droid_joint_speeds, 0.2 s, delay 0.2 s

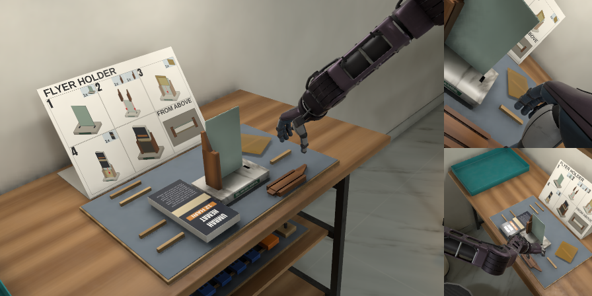R joints 37 73 -81 87 16 -40 94, 419 -483 113, -1 -12 -99, 84 -54 6, 56, tips 12 5 105, 18 73 105, 3 74 105, -11 74 102, -23 76 91. Torso joints 866. Base. Camera 204 427 634, 35 -80 -49, -93 -36 -8

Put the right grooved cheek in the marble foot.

[-0.01, -0.01, 0.00, -0.02, -0.01, 0.01, 0.00, 0.31, 0.000, 0.000, 0.000, 0.000, 0.000, 0.000, 0.000, 0.000, 0.000, 0.000, 0.000, 0.000, 0.000, 0.000, 0.000, -0.001, 0.000, 0.000, 0.00]
